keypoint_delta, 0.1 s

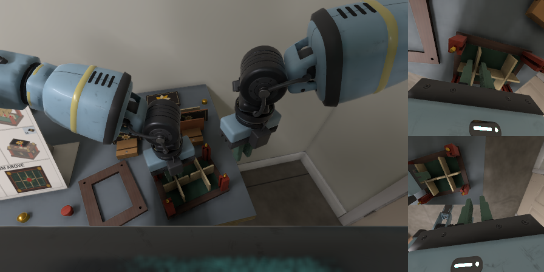R 91 385 271, 0 100 0, 90 0 43, 18. L -81 488 269, 0 100 -1, 90 0 44, 18. Base. Head 0 50. Camera 541, 0 77 64, 100 0 0

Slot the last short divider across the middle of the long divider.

R500500500 L500475500 B500500500 E501500
